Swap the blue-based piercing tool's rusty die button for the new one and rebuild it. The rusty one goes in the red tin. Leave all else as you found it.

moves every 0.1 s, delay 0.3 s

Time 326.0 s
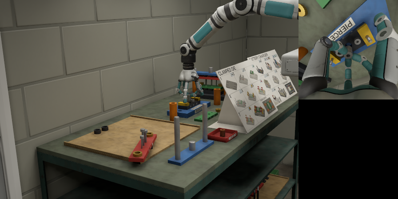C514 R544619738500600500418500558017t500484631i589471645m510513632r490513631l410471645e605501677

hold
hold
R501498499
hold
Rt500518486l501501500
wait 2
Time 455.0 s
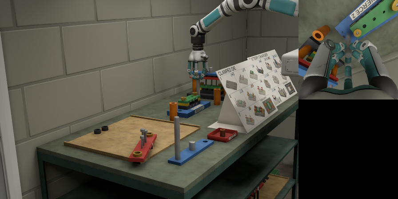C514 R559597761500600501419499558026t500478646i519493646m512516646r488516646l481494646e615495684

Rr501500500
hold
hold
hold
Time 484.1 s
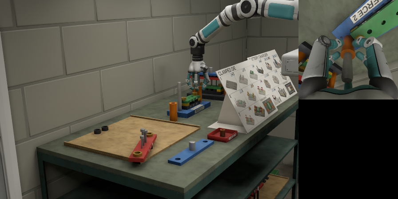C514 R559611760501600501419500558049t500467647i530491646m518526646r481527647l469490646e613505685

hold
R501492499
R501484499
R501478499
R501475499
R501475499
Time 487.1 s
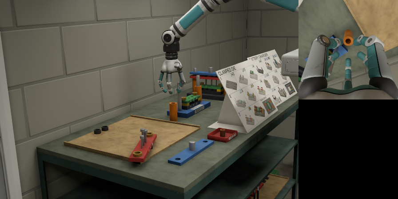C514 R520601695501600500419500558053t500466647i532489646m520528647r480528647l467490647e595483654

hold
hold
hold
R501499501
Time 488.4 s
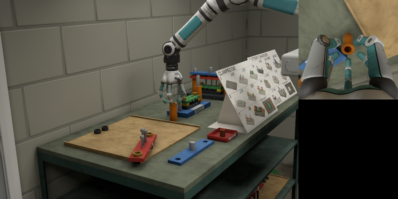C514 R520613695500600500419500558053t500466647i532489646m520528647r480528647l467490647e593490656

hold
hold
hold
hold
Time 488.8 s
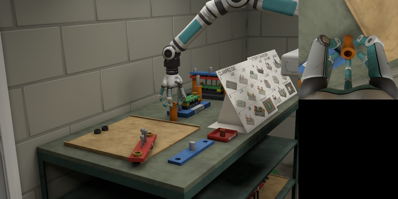C514 R520617695500600500419500558053t500466647i532489646m520528647r480528647l467490647e592493656

R502499501
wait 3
Rt500505499i497501500m498497500r502497500l503501500
Rt500508499i494502500m496494500r504494500l507502500
Rt500511500i491503500m494492500r506492500l510503500
Rt500511500i490504500m493491500r507491500l511503500
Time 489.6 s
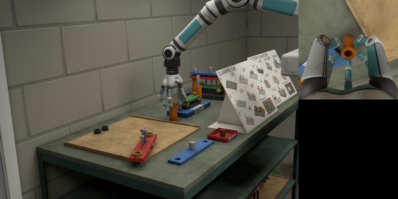C514 R520617696500600500419500558053t500466647i532489646m520528647r480528647l467490647e592493656

Rt500501499i498501499m498497499r502497499l503501499
Rt500504497i493502496m495493496r505493496l507502496
Rt500510494i487504493m492488492r509488492l512504493
Rt500513494i484506492m490486491r511486491l515505492
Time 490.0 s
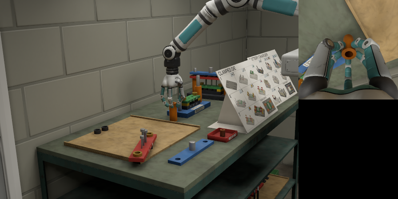C514 R520617696500600500419500558034t500476648i524492647m515521648r485521648l477493647e592493656

Rl513504493
Ri486505493
hold
Rm492486492
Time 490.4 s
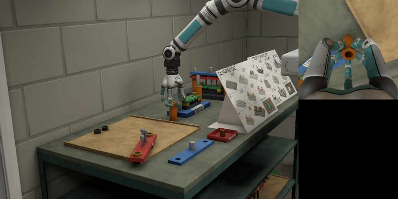C514 R520617696500600500419500558032t500476646i523492645m514520646r486519646l479493645e592493656

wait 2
R501490500
R501481500
R501471500
R502464501
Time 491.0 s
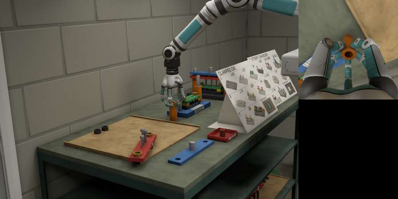C514 R520617696500600500419500558032t500476646i523492645m514520646r486519646l479493645e592493656

R503455502
R504449505
R506448511
R509451518m492485492l512504494
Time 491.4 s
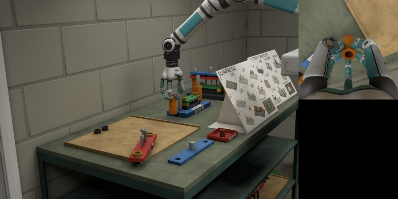C514 R520606696500600500419500558032t500476646i523492645m514520646r486519646l479493645e594485655

R512454525
R514457529
R516460531
R515464530
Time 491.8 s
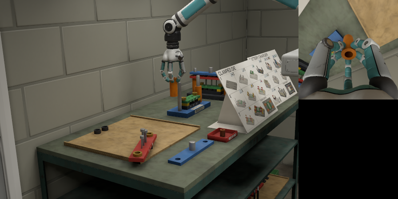C514 R522585700500600500419500558032t500476646i523492645m514520646r486519646l479493645e601474654

R512484524
R509504517
R505514509
R503513503
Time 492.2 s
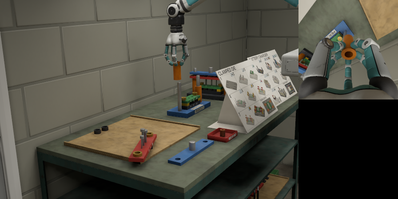C514 R528567713500600500419500558032t500476646i523492645m514520646r486519646l479493645e607470658

R502507500t500512494m492485492r509486492l511503495
hold
hold
R501501498501500501500
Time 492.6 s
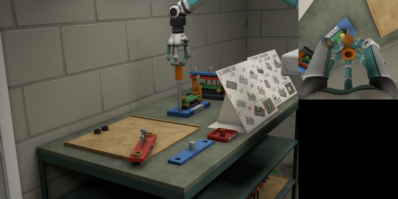C514 R530571718500600500419500558032t500476646i523492645m514520646r486519646l479493645e606472660

R501503497
R502505498501500501500
R502505499501500501500
R502503499
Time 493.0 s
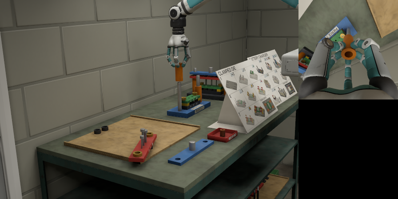C514 R530572718499600500419499558032t500476646i523492645m514520646r486519646l479493645e606472660

hold
hold
hold
R502506500
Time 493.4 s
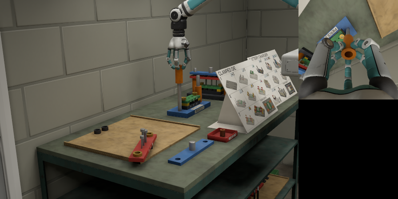C514 R530575717499600502419498558032t500476646i523492645m514520646r486519646l479493645e606472660

R502514500i486504493m493485492
R502521500
R501525500
R501527500
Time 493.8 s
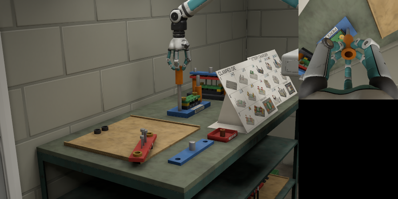C514 R530577717499600502419498558032t500476646i523492645m514520646r486519646l479493645e606472660

R502526500
R502526500
R502526500
R501526500
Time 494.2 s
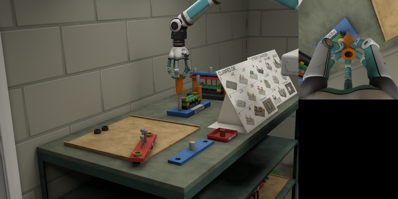C514 R530588717499600501419498558032t500476646i522492645m514519646r486519646l479493645e604477662

R502526500
R501526500
R501524500
R502520500
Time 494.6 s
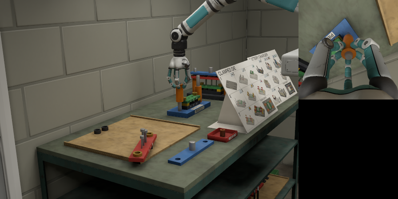C514 R530600717499600501419498558032t500476646i522492645m514519646r486519646l479493645e601483664

R502514500
R501506500
R501501500t500513493m493484491r509486491l510503495
R502500500
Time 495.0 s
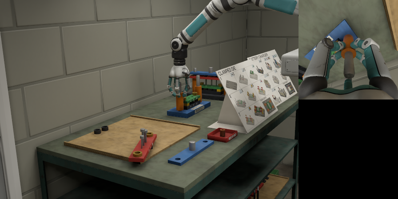C514 R530611717499600501419498558032t500476646i522492645m514519646r486519646l479493645e599490665

hold
Rt500510495i489504495m495488494r507490494l508502497
Rt500503498i496501498m498496498r502496498l503501499
Rt500499500i501500500m500501500r500501500l499500500
hold
Rm501500500r500501500l499500500
Rt500499500i501500500m501500500r499500500l499500500
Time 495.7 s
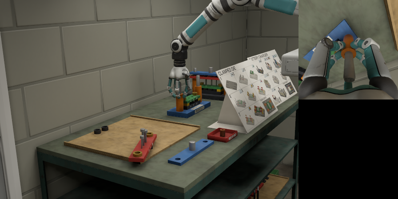C514 R530611717498600501419498558033t500475646i523491646m515520646r486519646l479493645e599491666

Rt500497500i503499500m502502500r498502500l497499500
Rt500492500i507498500m504506500r495506500l492497500
Ri507498500m504506500
Ri505499501l494498501
Rl496499501
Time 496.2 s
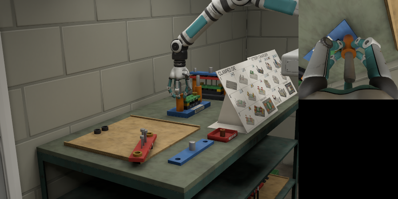C514 R530612717499600501419498558037t500473646i525491646m516521646r484521646l477492646e599491666

Rt500500501
Rr500501500
hold
hold
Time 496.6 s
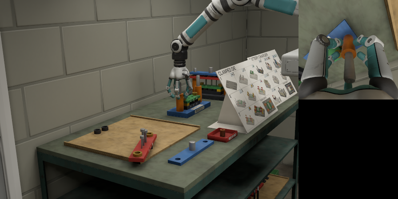C514 R530612717499600501419498558051t500466647i532489647m520527646r480527646l468489646e599491666

R501492500
R501484500
R501475500
R502470500
R502469500
R501471500
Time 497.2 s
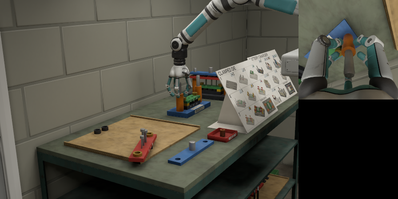C514 R530609717499600502419498558052t500466647i532489647m520527646r480527646l468489646e599489665

R501476500
R502484500
R502492500
hold
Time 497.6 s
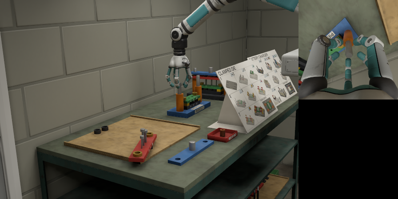C514 R530596717498600502419498558052t500466647i532489647m520527646r480527646l468489646e602482663

hold
hold
Rt500497501i505499501m501503502r498502502l495499502
Rt500483504i517495504m509513505r490513505l483495504
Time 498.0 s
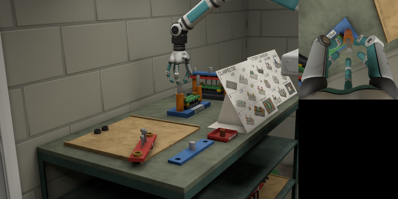C514 R530592717499600502419498558052t500466647i532489647m520527646r480527646l468489646e603480663

Rt500465504i546486502m521529504r479529504l454485502
Rt500457500i563480490m528538499r472538499l437479490
Rt500464496i555482484m524533495r476533495l445482484
Rt500477495m514520495r486520495
Ri516495489
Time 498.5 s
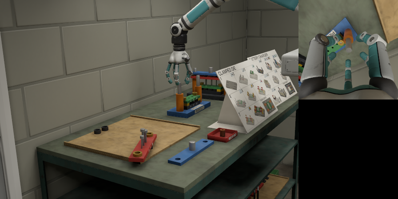C514 R530592717499600502419498558084t500449651i551484651m529540651r471540651l449484651e603480663

Ri511496491l489496491
hold
hold
R499499493t500507500m498497500r502497500
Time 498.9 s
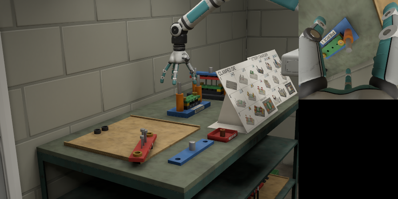C514 R530592717499600502419498558158t500412647i605466636m552572647r448572647l396466636e603480663

R496501484500499500500t500510500m496494500r504494500
R492502475500498500500t500512500m495492500r505492500l499500499
R489503468500498501500t500509500m494492500r506492500
R487505460500498501500t500507500m494492500r506492500
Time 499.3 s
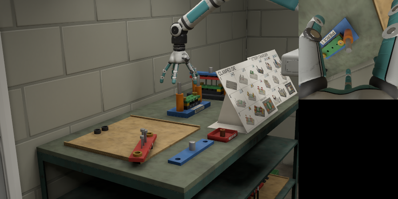C514 R530592716499600501419498558158t500412647i612463630m552572647r448572647l388463630e603479662

R486506455500497500500t500505500m494491500r506492500
R484505452500496500500t500504500m494491500r506491500
R484505451500496501500t500505500m494491500r506491500
R484506452500496501500t500506500m493491500r507491500
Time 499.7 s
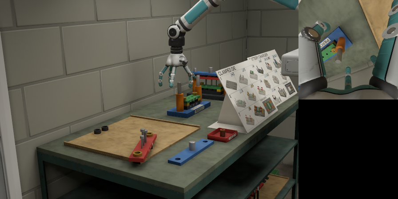C514 R525594703498600502417497556135t500426647i612463629m545562647r455562647l387463629e600477656

R484506452500495501500t500507500m493491500r507491500
R484506452499495501500t500508500m493491500r507491500
R485506452499495501500t500508500m493491500r507491500
R485506452500495501500t500508500m497496500r503496500
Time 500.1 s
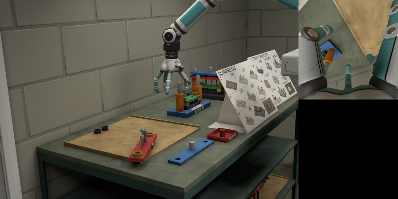C514 R517597681497600502414497551114t500432647i612463629m537551647r463551647l387463629e596475646

R484505452500495501500t500508500m497496500r503496500
R483505452500495501500t500509500
R484505452500494501500t500505500
R485506452500494501500t500505500
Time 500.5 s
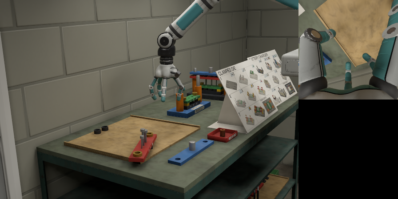C514 R510600660496600502410496544091t500442647i612463629m530541647r470541647l387463629e592476636

R484506452500495501500t500503499i500500501m498497499r502496499l501500501
R484505452500495501500t500501500i501500500m500499500r500499500l500501500
R484505452499495501500t500501500l499500500
R484505452499495501500m501501500
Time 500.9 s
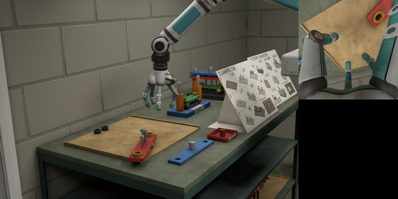C514 R502603639495600502407495536082t500450647i612463629m528539647r472539647l387463629e588480626

R484506452500495501500
R484506452500496501500
R485506452500496501500
R485509454500497501500
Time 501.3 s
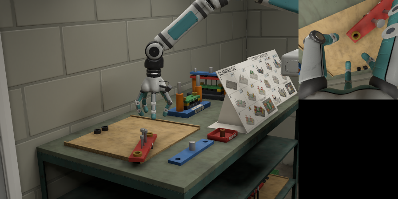C514 R495606617494600501405494529079t500452647i612463629m528538647r472538647l387463629e584486616

R487514458500497501500
R491521471
R496525484499498501500
R499522495
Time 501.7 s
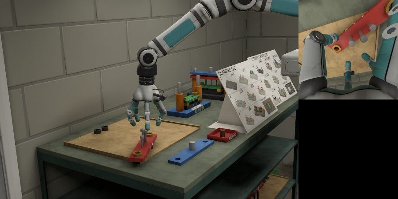C514 R487610596494600502403493524080t500452647i613463629m528539647r472538647l387463629e581497606

R501515499
R502506500
R502501500
hold
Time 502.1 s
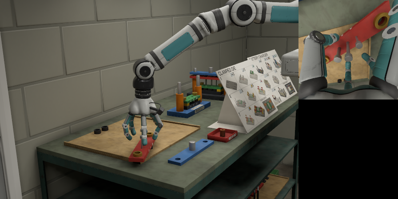C514 R484620587493600501402493521080t500452647i613463629m528539647r472538647l387463629e579510601

hold
R503504501501499500500
R505510501501498500500
R505513500
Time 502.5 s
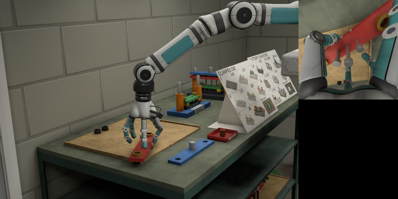C514 R484622587493600501402493521080t500452647i613463629m528539647r472538647l387463629e578511601

R503514500500499500500
R502513500
R502511501
R502505501
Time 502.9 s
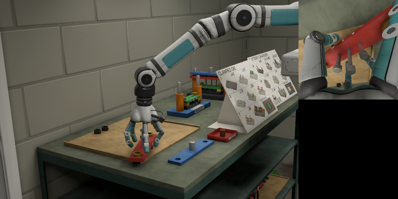C514 R485627587493600502402493519080t500452647i613463629m528539647r472538647l387463629e578514601

hold
hold
hold
R501499500t500502500m499499500r502498500
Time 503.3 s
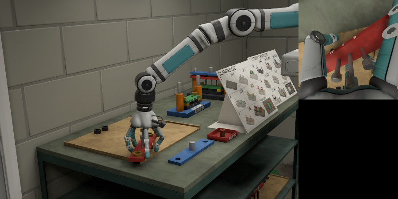C514 R485631588493600502402493519080t500452647i613463629m528539647r472538647l387463629e578518601

R500499500t500505500m497496500r504495500
R500500500t500508500m495493500r506493500
R501500501t500510500m494491500r506492500
R502501501t500511500m493491500r507491500
R502501500t500507500m494491500r503495500
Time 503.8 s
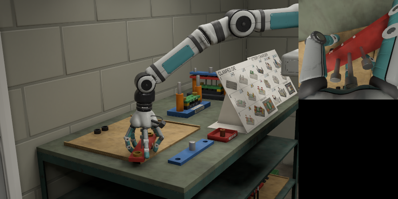C514 R485631588493600502402493519073t500456647i613463629m527537647r474535647l387463628e578519601

Rt500502500m500500499r500499499
Rt500506498i498501502m498495498r503493497l503501503
Rt500513494i494502505m494490495r507488494l506502505
Rt500518492m491485494r510484493
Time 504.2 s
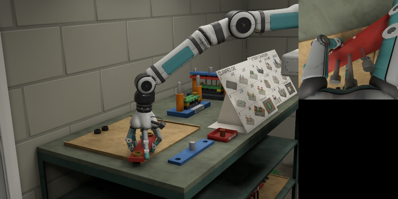C514 R485632588493600502402493519055t500465647i613463629m521529647r479530647l386463628e578520601

Rt500516493i494502505m491486494l506503505
Ri494503505m492485494r509484493l506503505
Ri494503505m494485494r507484494l506503505
Ri494503505l506503505
hold
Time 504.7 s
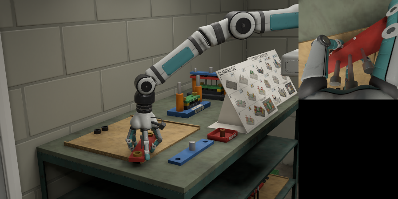C514 R485633588494600502402494519049t500469645i609464632m518528646r482528646l391464632e578520601

Ri494504505r506484493l506504505
R500495500500500500500
R500492500499500499500
R501489501499500498500i494504504m495485494r505484493l506504504
R501486501500500497500
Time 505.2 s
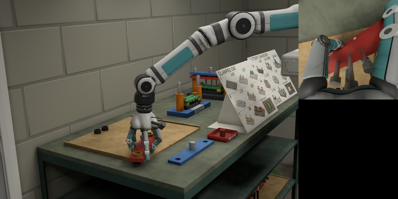C514 R485633588494600502402494519049t500469645i604464635m518528646r483528646l395464635e578521601

R501486500500500498500i494504504m496484494r505483493l506505504
Ri494505504l506505504
R502488500
R502489501
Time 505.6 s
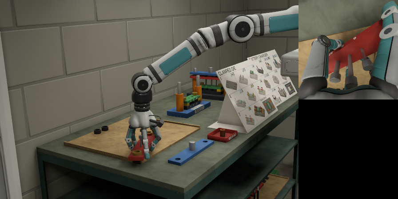C514 R485631588498600501402498519049t500469645i601464637m518528646r483528646l398464637e578523602

Rm496483493r504482493
hold
hold
hold
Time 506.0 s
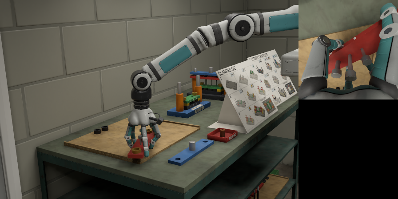C514 R485629588498600501402498519049t500469645i599464638m518528646r483528646l400464638e578522602

hold
R502486500
R502477500m497483493r503482493
R502468500
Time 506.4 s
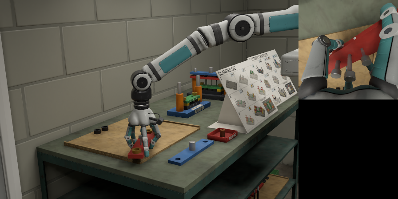C514 R485629588498600501402498519049t500469645i599464638m518528646r483528647l400464638e578522602

R503465500
R503461500
R502458501500501499500
R502456501
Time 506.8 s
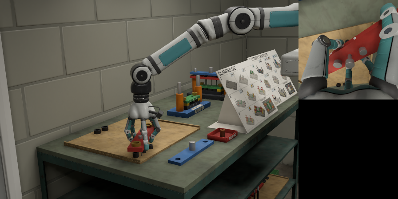C514 R485621588498600501402498519049t500469645i599464638m518528646r483528647l400464638e578516602

R502456500500501500500m498482493r502482493
R503456500500502500500
R503456500
R502456501500502500500
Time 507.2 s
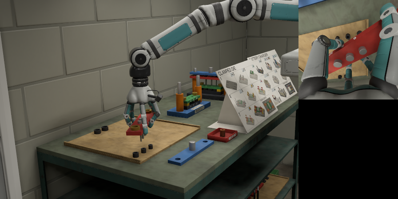C514 R485606588499600501402499520049t500469645i599464638m518528646r483528647l400464638e579505602

R503456502
R505458508500502500500
R508461514t500515493m499482493r501481493
R511469523500502500500
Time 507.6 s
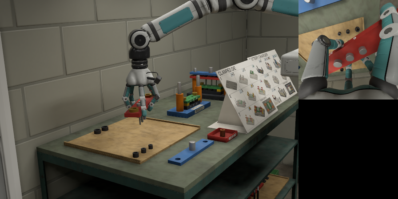C514 R485590588499600501403499523049t500469645i599464638m519528646r482528647l400464638e582495602

R514477529500502500500
R515486533500502500500
R515491534500502500500
R516494534500502499500
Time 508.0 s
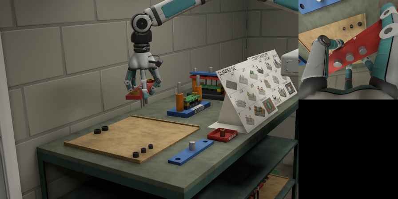C514 R488577595499600501403498525049t500469645i599464638m519528646r482528647l400464638e586484605

R516494534500502500500
R516493535500503500500
R516493535500503500500m492487494r508486493
R515493534500502500500
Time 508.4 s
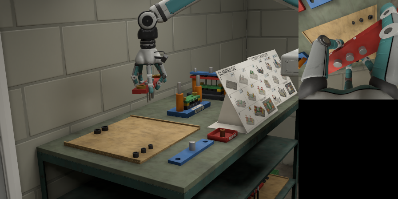C514 R494576610499600501404499528049t500469645i599464638m519528646r482528647l400464638e589475612

R515493534500502500500
R515493534500503500500
R516494534501503500500
R516494534501502500500m494485494r506484493
